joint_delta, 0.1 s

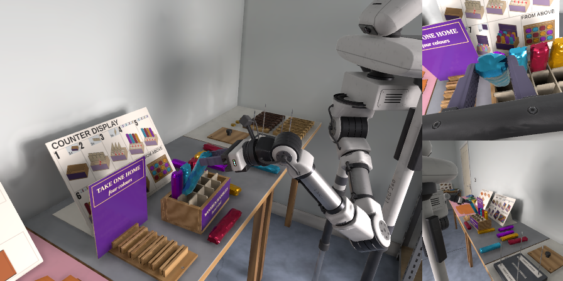R joints -84 54 51 119 93 69 15, 737 166 246, 79 -50 -35, -53 -85 0, 39. Torso joints 586. Base. Camera 819 915 633, -11 -91 -40, -99 10 3

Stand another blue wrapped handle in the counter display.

R493483506503501497512497 B500500500
